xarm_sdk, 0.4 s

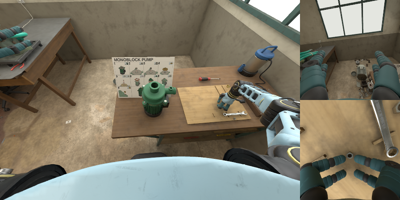R 454 -566 7, 0 0 -100, -87 49 0, 15, tips 19 -16 109, 19 16 109, -19 16 109, -19 -16 109. L 477 424 528, 100 4 -7, 3 -99 -14, 112, tips 19 66 131, 19 -66 131, -19 -66 131, -19 66 131. Base. Camera 122 -6 675, 53 -4 -84, -8 -100 0
right.set_servo_cartesian([454.0, -565.6, 6.6, 180.0, 0.3, -119.3])
right.set_gripper_position(115)
right.move_thumb(18.6, -15.6, 108.7)
right.move_index(18.6, 15.7, 109.2)
right.move_middle(-18.6, 15.9, 109.2)
right.move_ring(-18.6, -15.7, 108.8)
left.set_servo_cartesian([477.2, 424.5, 527.7, -117.2, -80.9, -60.7])
left.set_gripper_position(850)
left.move_thumb(18.6, 66.1, 131.0)
left.move_index(18.6, -66.1, 131.0)
left.move_middle(-18.6, -66.1, 131.0)
left.move_ring(-18.6, 66.1, 131.0)
base.move(0.0, 0.0, 0.0)

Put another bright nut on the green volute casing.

right.set_servo_cartesian([454.0, -566.3, 2.5, 180.1, 0.2, -119.3])
right.set_gripper_position(66)
right.move_thumb(18.6, -10.6, 108.7)
right.move_index(18.6, 10.7, 109.2)
right.move_middle(-18.6, 10.9, 109.2)
right.move_ring(-18.6, -10.7, 108.8)
left.set_servo_cartesian([477.3, 424.5, 527.7, -117.6, -81.0, -60.3])
left.move_index(18.6, -66.2, 131.0)
left.move_middle(-18.6, -66.2, 131.0)
